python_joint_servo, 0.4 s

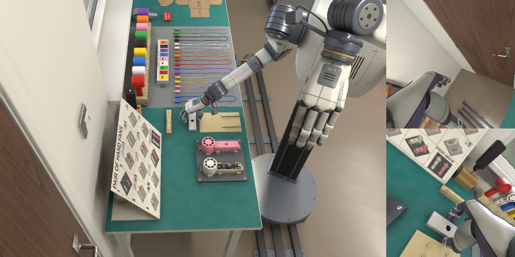R joints -41 0 34 102 -6 -37 46, 151 -507 18, 1 -2 -100, 44 -90 2, 40, tips 15 19 124, 24 74 125, 6 75 125, -10 40 66, -22 39 60. L joints 126 -3 -82 49 -95 95 -128, 597 -68 773, 0 0 -100, -100 0 0, 96, tips 15 12 123, 21 -106 124, 4 -106 125, -13 -107 122, -28 -104 102. Torso joints 875. Base. Camera 1110 -102 1342, -55 -23 -80, -41 91 2
right.servo_j([-0.708, 0.000, 0.598, 1.774, -0.100, -0.641, 0.808])
right.gripper.move(0.040)
right.move_thumb(0.015, 0.019, 0.124)
right.move_index(0.024, 0.074, 0.125)
right.move_middle(0.006, 0.075, 0.125)
right.move_ring(-0.010, 0.040, 0.066)
right.move_little(-0.022, 0.039, 0.060)
left.servo_j([2.206, -0.055, -1.439, 0.861, -1.665, 1.664, -2.231])
left.gripper.move(0.096)
left.move_thumb(0.015, 0.012, 0.123)
left.move_index(0.021, -0.106, 0.124)
left.move_middle(0.004, -0.106, 0.125)
left.move_ring(-0.013, -0.107, 0.122)
left.move_little(-0.028, -0.104, 0.102)
torso.move(0.875)
base.move(0.000, 0.000, 0.000)

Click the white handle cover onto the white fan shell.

right.servo_j([-0.708, 0.002, 0.597, 1.771, -0.100, -0.640, 0.810])
right.gripper.move(0.030)
right.move_thumb(0.015, 0.025, 0.124)
right.move_index(0.024, 0.069, 0.125)
right.move_middle(0.006, 0.070, 0.125)
right.move_ring(-0.010, 0.040, 0.067)
right.move_little(-0.021, 0.039, 0.060)
left.servo_j([2.207, -0.056, -1.439, 0.858, -1.665, 1.665, -2.232])
